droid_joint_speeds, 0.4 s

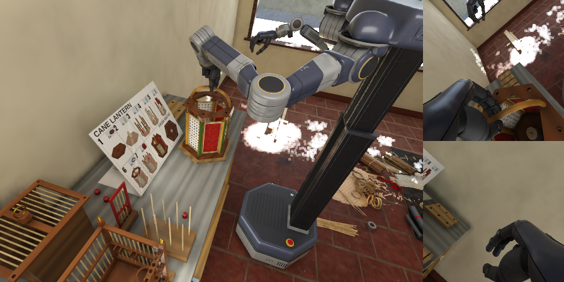R joints -63 -54 96 121 77 -55 -18, 417 -351 337, 35 6 -93, 91 20 36, 19, tips 15 30 124, 24 64 126, 7 64 125, -10 40 66, -22 39 59. L joints 44 80 -80 80 108 -76 -56, 515 143 320, 0 -1 -100, -1 100 -1, 6, tips 15 -35 124, 24 -56 125, 7 -56 125, -10 -43 56, -22 -41 51. Torso joints 722. Base. Camera 308 938 735, 17 -74 -65, -95 -30 9

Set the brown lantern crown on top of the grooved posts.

[0.00, 0.00, 0.00, 0.00, 0.00, 0.00, 0.00, 0.80, 0.000, 0.000, 0.000, 0.000, 0.000, 0.000, 0.000, 0.000, 0.000, 0.000, 0.000, 0.000, 0.000, 0.000, 0.000, -0.04, -0.03, 0.00, -0.09, 0.03, -0.04, -0.06, 1.00, 0.000, 0.000, 0.000, 0.000, 0.000, 0.000, 0.000, 0.000, 0.000, 0.000, 0.000, 0.000, 0.000, 0.000, 0.000, 0.000, 0.000, 0.000, 0.000]
